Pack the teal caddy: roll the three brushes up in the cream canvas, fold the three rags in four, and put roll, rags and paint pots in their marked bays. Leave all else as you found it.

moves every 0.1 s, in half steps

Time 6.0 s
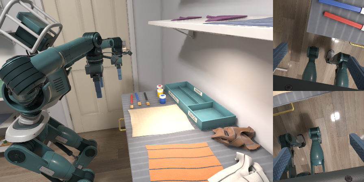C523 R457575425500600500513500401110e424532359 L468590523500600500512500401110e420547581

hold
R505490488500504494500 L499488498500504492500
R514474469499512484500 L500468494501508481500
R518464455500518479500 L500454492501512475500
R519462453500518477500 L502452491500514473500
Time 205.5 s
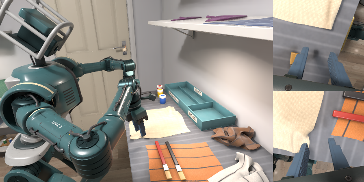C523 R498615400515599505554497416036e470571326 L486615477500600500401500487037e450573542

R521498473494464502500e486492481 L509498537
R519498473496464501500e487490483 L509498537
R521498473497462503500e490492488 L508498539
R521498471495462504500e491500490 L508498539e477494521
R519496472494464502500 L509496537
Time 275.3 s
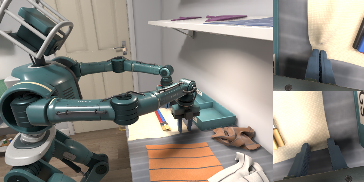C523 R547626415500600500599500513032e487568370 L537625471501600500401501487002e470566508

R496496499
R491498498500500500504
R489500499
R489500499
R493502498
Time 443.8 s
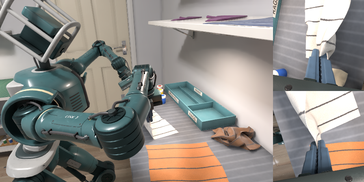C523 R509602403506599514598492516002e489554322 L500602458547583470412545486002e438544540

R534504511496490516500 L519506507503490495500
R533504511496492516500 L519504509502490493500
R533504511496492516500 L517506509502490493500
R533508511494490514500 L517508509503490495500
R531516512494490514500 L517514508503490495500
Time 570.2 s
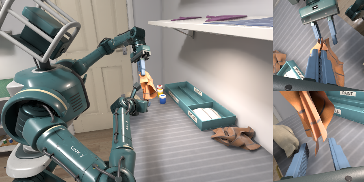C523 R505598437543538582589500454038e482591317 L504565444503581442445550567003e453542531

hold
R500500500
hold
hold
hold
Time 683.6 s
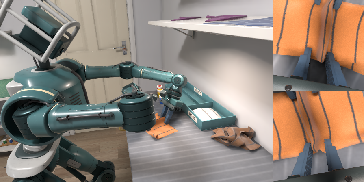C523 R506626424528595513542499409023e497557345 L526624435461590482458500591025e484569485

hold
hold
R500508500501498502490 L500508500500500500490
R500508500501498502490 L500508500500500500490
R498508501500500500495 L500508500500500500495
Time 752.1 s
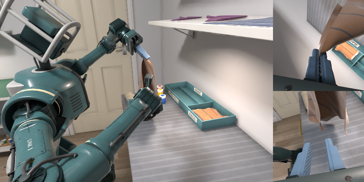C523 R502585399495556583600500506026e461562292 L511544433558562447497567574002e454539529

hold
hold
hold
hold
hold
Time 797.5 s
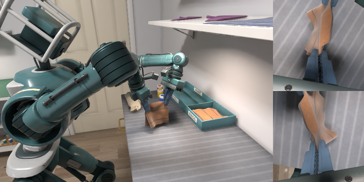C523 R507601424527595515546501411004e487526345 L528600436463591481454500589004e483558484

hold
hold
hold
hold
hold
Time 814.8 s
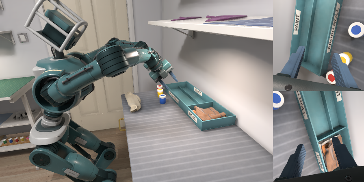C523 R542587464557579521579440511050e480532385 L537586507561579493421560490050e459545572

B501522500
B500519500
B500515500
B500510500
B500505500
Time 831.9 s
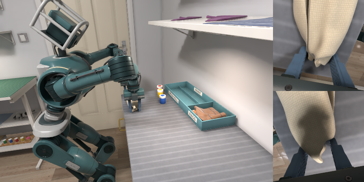C523 R491626468500600500599500513040e485543399 L482625523500600500401500487043e452557592

R499500502500500500508e499492504 L499500496500500500496
R499500504500500500497 L499500496500500500508
R501500504 L501500498500500500497
hold
R500500500500500500497 L500500500500500500497
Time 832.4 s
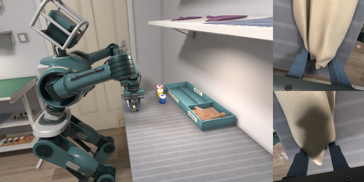C523 R491626468500600500599500513032e485542400 L482625522500600500401500487034e453557591

hold
R500500500500500500497 L500502500500500500497
hold
R500500500500500500497 L500500500500500500497
hold
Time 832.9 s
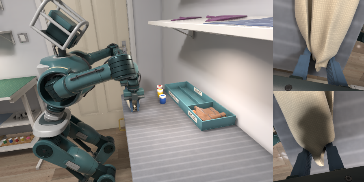C523 R491626469500600500599500513026e485542400 L482625522500600500401500487028e453557591

R500500500500500500497 L500500500500500500497
hold
R500500500500500500497 L500500500500500500497
hold
R501500502500500500497 L500500500500500500497
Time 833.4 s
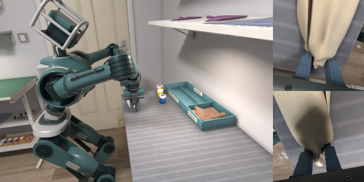C523 R491626468500600500599500513017e485542400 L482625522500600500401500487020e453557591

L499500502
R499500502502500499497 L499500504500500500497
hold
R500502500500500500497 L500500500500500500497
hold
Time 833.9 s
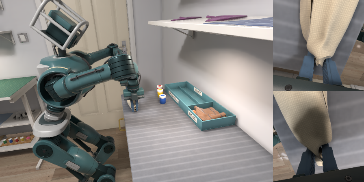C523 R491626469500600500599500513013e485542399 L481625523500600500401500487015e452557592

R500500500500500500497 L500500500500500500497
hold
hold
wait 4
R501498502 L500498500500500500497
R501496502 L500496500
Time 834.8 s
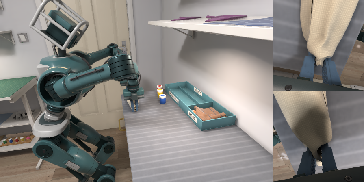C523 R491626469500600500599500513012e485542399 L481625523500600500401500487013e452557592

R501494502 L500494500
R500494500500500500497 L499494498500502500497
R500486500 L501486498
R500478500 L502476499499500498500
R501472502499500498500 L502472499
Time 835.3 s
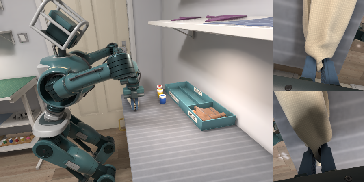C523 R491623469500600500599500513010e484541399 L482622523501600500401501487010e452555592

R501472502 L502474499499500498497
R501474502 L502474499
R502474501501500498500 L504472499
R513470500 L512470499501500498500
R521466500501500498500 L523468500501500496500e500476494
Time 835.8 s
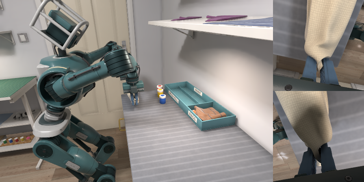C523 R492615469502600500599498513010e483537398 L483614523502600500401502487008e451552592

R525466501501500496500e491482497 L527466498501500496500e502478493
R527466500501500496500e491482498 L527466498501500496500
R527466500501500496500 L527466500500500494500
R525468501501500496500 L525468499
R515480500 L515480500
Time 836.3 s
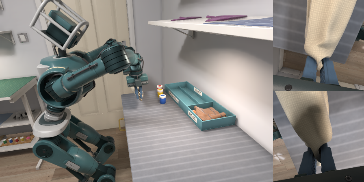C523 R499606469506600501599494513010e481534397 L490605523506600501401506487008e452548590

hold
R501500502 L502500499
hold
hold
R504500501501500498500 L504500499499502498500
R525494501501500496500 L527494498501500496500
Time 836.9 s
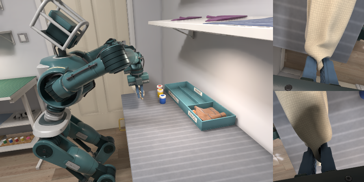C523 R501605469508600501599492513009e480533397 L491604523507600501401507487008e452547590

R551488502500498494500 L550488500502500493500
R561488503502498493500 L561488501502500491500
R563488502502500493500e503500512 L563488502500500492500
R563486502502500491500 L563486500500500492500e515492481
R564486504502500491500 L563488500502500491500e517490478
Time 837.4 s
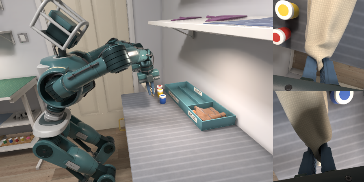C523 R517601469514599502598486513009e482534399 L508600523514599502402514487008e456547585

R566492503502498491500 L563492502502500491500
R566498503502498493500 L563498502500498492500
R566500503502500493500 L565500502500498492500
R566500503502500491500 L565500502502500491500
R566500503502500491500 L564500504502500491500
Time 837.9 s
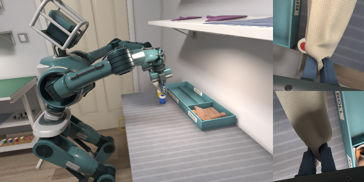C523 R534601470520598503597480513009e485538404 L524600523520598503403520486008e462547578

R566500503502500491500e510510528 L564500504502500491500
R566500503500498492500e509510531 L566500503502500491500e520500469
R566498503500498492500e511516530 L565500502502500491500
R566500503502500491500e511516530 L563500502502500491500
R564502504502500493500e510518533 L561502503502500493500
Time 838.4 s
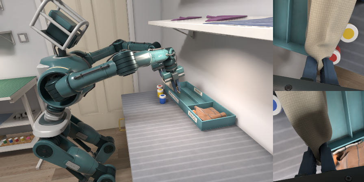C523 R553601470527596504595472514009e488541412 L543600524527596504405528486008e467549570

R553502503502500493500 L551502504500500494500
R540504503 L540504503
R535504504501500496500 L536506502501500496500
R535506504 L537506504501498496500
R537506504501500496500 L534506502501500496500
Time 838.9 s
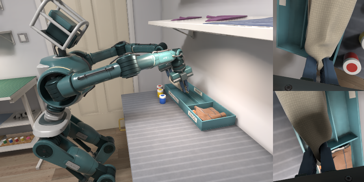C523 R565602471531595505594469514009e490547420 L554601525531595504406531486008e472551562

R532508503501500496497 L532508503501500496500
R524516503499500498500 L523516501
R515526502 L515524502500500500500
R509530503501500502500 L511528501
R507528502501500502500 L508528500501500502500
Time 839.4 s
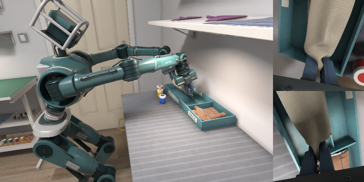C523 R570608472531595505594469514006e491552426 L559607526531595505406531486008e474556556

R502516501 L504516499
R501504502
hold
L500500500
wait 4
R500500500
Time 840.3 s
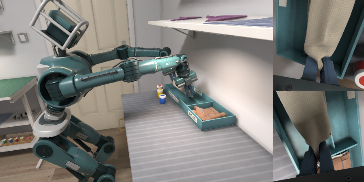C523 R570609472531595505594469514006e491554427 L560608526530595505406531486008e474557555

hold
hold
hold
hold
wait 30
R500512500 L502510499
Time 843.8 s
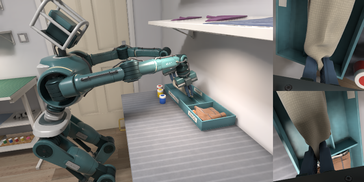C523 R570609472531595505594469514006e491554427 L560608526530595505406531486008e474557555

R500522500501500502500 L502522499498500501500
R501528502 L499530498
R499528502499500502500 L499528498
R498528501 L500526500501500502500
R500526500 L500524500
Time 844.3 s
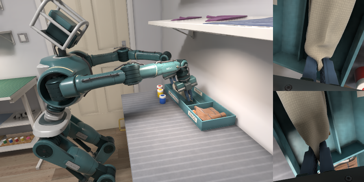C523 R570617472529596504595471514006e491558428 L560616526529596504405529486008e475561555

R500522500501500502500 L499522498
R501514502 L499516498
R501512502 L500512500499500502500
R500512500e500500508 L499512498
R500512500499500502500e498502509 L499512498e498500494
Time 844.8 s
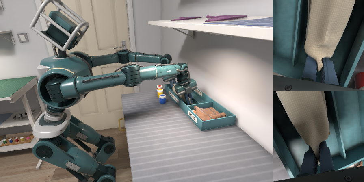C523 R570621472528596504595471514006e491560429 L560621526528596504405528486008e475564554

R498510501e500504506 L500510500
R498506501 L502504499500500500500
hold
hold
hold
R501502502 L499504498
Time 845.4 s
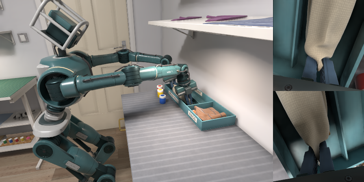C523 R570622472527596504595472514006e491561430 L560621526527596504405528486008e475563553

R501506502500500500505 L500508500500502500503
L500506500
R500500500 L500502500500500500500
hold
hold
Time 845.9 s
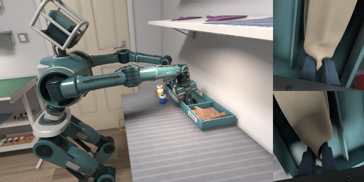C523 R570623472527596504595472514011e491561430 L560622525527596504405528486011e475564553

hold
R500500500
hold
hold
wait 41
R500500500500500500511 L500500500500500500511
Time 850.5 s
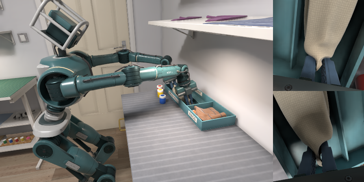C523 R570623472527596504595472514011e491561430 L560622526527596504405528486011e475564554

hold
hold
R500498500
hold
hold
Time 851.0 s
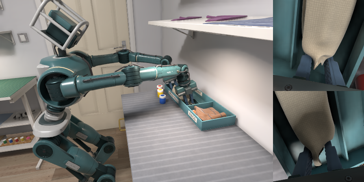C523 R570623472527596504595472514022e491561430 L560622526527596504405528486022e475564554

hold
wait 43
R500500500500500500509 L500500500500500500509
R501500498 L499498502
R501498496500500500518 L499496504500500500515
R500496494 L499496504
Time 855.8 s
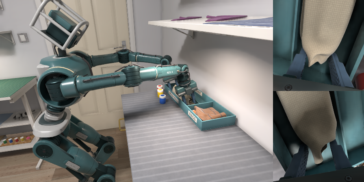C523 R570622471527596504595472514040e492561430 L560622526527596504405528486040e475563554

R500494494500498500503 L500496506500500500503
R501492489 L497492509
R502490487500500500503 L496490514500500500503
R502490485 L496488514
R500486485500500500504 L496486514500500500504
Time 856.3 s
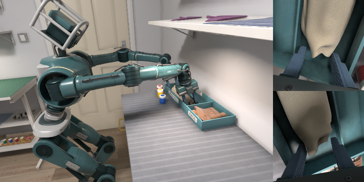C523 R570620468527596504595472514050e492559427 L559619529527596504405528486049e474562557

R495470489501500498500 L490470507499500498500
R486454496503500495503 L484454503501500496503
R482448497500500494500 L484446501500500494500
R484448496500500494503 L483448499500500494503
R484448496501500496500 L483448499500500494500e486464523
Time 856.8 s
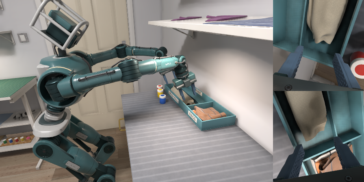C523 R567607466532595505593467514056e491551418 L555607530532595504406532486056e471556564

R484450496501500496500 L485452498501500496500
R489470497 L492470500501500498500
hold
hold
L500500500
R500500500
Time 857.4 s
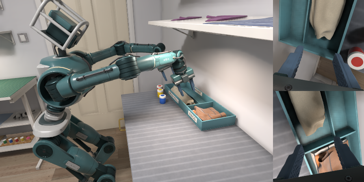C523 R565602466534594505593466514056e489547415 L553601530534594505407534486056e469551567

hold
hold
R502500499
Re497492503
hold
hold
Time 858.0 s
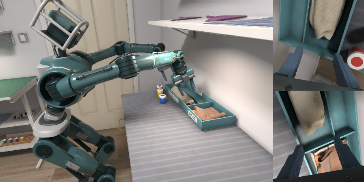C523 R565602466534594505593466514056e489546415 L553601530534594505407534486056e469551567

hold
R488502508508512500500 L493502498493488496500
R476504518516524499500 L487504498484476494500
R473504521520528498500 L484506501481472493500
R473504521520528498500 L483506499481472493500
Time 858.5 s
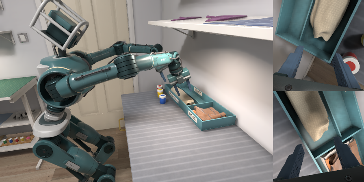C523 R561603469536593510593464494056e488545411 L550602530538593501413536467056e467552571

R474504518519526501500 L483506499481472493500
R474504518519526501500 L485506498481472493500
R473506521521526500500 L485506500483472492500
R473506521520528498500 L484504501483472492500e481496527
R475504520518528499500 L483504499481472493500
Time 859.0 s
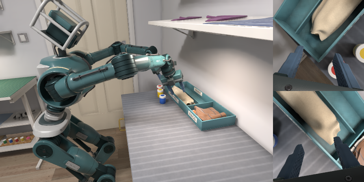C523 R553604475541589517587467464056e487543406 L546604530545589497428534439056e463553579

R475504520519526501500 L484504501481472493500
R474506518519526501500e494488493 L485506500481474493500
R474504518518528499500 L485506498481474493500
R473504521518528499500 L485504500481472493500
R474506518519528501500 L484504503484472494500
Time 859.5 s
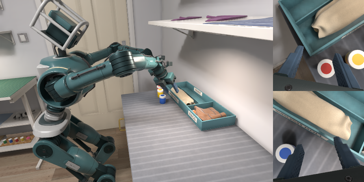C523 R546606480547585521574475437056e486540405 L542605530552585494449525417056e458555585

R474504518521526500500 L484504501483472492500
R474504518521526500500 L485504500481472493503
R475504520518528499500 L485504500481472493500
R475506520518528499500 L484506501481472493500e487506514
R474506518519528501500 L484506501481472493500e489502512
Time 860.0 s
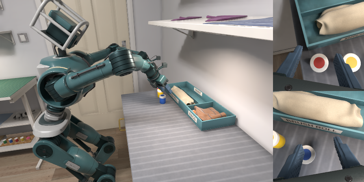C523 R540607485554581524557486419056e485539405 L538606530559581494472513405059e455557590

R474506516519528501500 L484506503483472492500
R474504518518528499500e501498512 L486504502483472492500
R476504518518524499500e501500512 L486504502484474494500
R486502510513516500500 L490502501489484497500
R496502501504506501500
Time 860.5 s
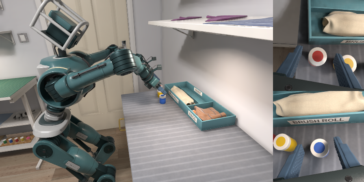C523 R534608489560577523536500407056e486539408 L534607530564576497496500400059e452559592

R500500500
hold
R500502500 L502502499500500500497
R502514501 L502514499
R505526503500500500497 L504526499
R505532503 L504532499
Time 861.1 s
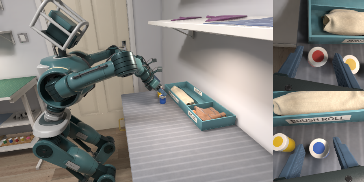C523 R534611489560577524536500407053e487541408 L534610530564577497496500400056e453561592

R503532503 L503532497
R502532501 L501532498
R500530500 L502530499
R500518500 L500518500
hold
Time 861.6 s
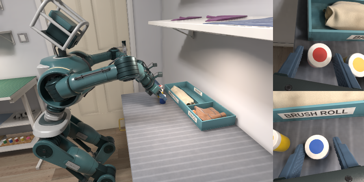C523 R535619490560577523537500407053e489546409 L535618530564576497496500400056e454565591

hold
R500498500500500500495 L500500500500500500495
hold
R500500500500500500495 L500500500500500500495
R500500500500500500495 L500500500500500500495
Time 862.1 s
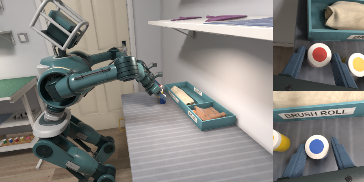C523 R535618490560577524537500407045e489546409 L535618530564576497496500400048e454565591

R500500500500500500495 L500500500500500500495
R500500500500500500495 L500500500500500500495
R500500500500500500495 L500500500500500500495
Re499492504 L500500500500500500495
R500500500500500500495
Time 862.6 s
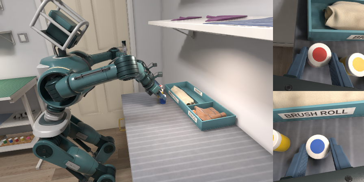C523 R535618490560577523537500407039e488545410 L535618530564576497496500400039e454565591

hold
L500500500500500500495
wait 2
R500480500 L500482500
R502462499 L500462500
R504456499 L502454499e498476501
